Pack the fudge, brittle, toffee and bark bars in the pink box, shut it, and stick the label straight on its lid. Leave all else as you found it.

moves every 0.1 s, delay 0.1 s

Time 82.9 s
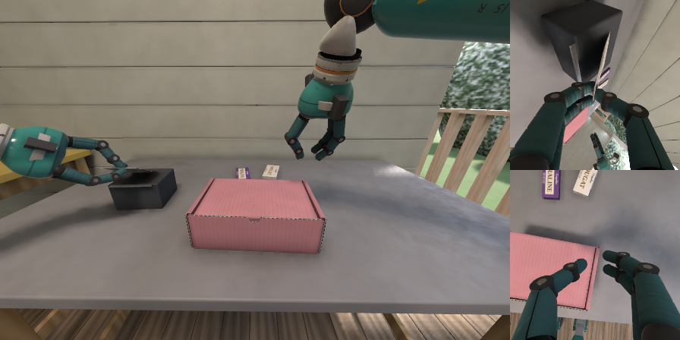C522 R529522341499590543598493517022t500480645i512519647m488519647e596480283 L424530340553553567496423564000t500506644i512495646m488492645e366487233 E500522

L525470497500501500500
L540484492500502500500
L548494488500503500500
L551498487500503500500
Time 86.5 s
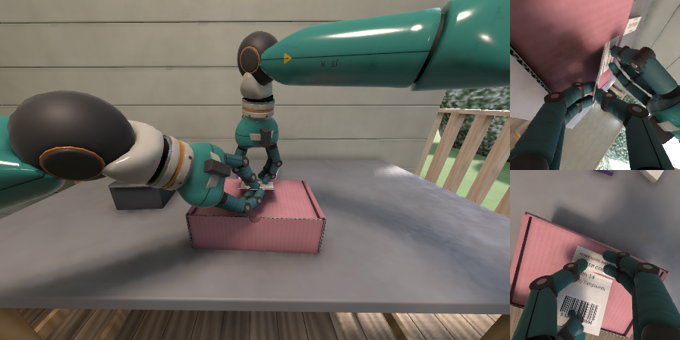C522 R500540344497598522592494538022t500481645i512519647m488520646e565485290 L500537322561553559504424564000t500506644i512496646m488493645e398519257 E500522

Rt500504499i500495499m500496499 L500498500t500499500i500501500m500501500
Rt500505499 Lt500501500i500499500m500499500
Ri500496499m500495499 L500497500t500502500i500497500m500497500
Lt500503500i500496500m500497500
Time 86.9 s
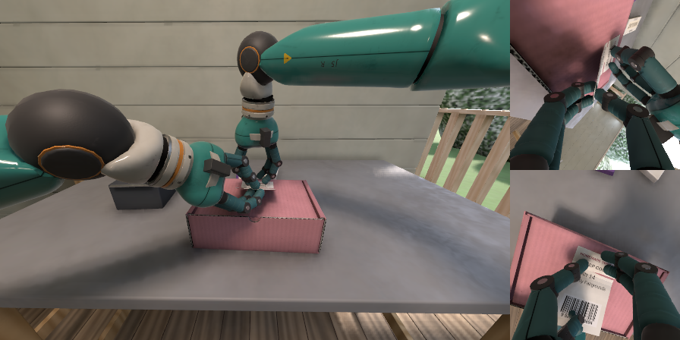C522 R500540344497598522592494538018t500483644i512516646m488520645e565485290 L500537322561553559504424564000t500507645i512495646m488491646e398519257 E500522

R502506500t500501500i500501500m500496500 L501498500t500507500i500491500m500493500
Rt500499501m500498501 L501498500t500507501i500490500
Ri500503501 L501498499t500506501i500490500m500494501
Rt500498501m500500501 Li500492500m500496501
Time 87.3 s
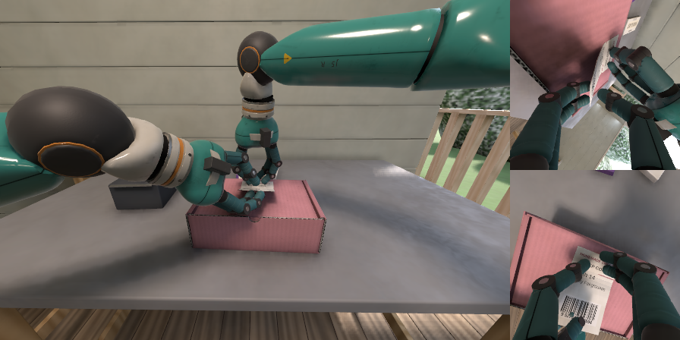C522 R500540344497598522592494538015t500484644i512515645m488518645e565485290 L500536322561553559504423564012t500514645i512486646m488483646e398519257 E500522

Rt500498501 L500499497
Rt500497501i500502500 L500499496t500501500i500498500m500498500
Lt500501500i500502500
L501499497i500503500m500499499
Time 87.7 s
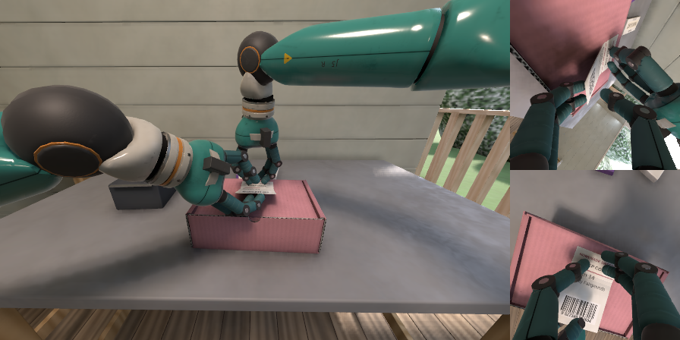C522 R500540344497598522592494538017t500484644i512517646m488518645e565485290 L500536321561553559504423564019t500516645i512481647m488481647e398519257 E500522

R501506500 L501499496i500503500m500500499
Rt500497501 L501499496m500501499
L499500499m500503500
L499501499m500503500
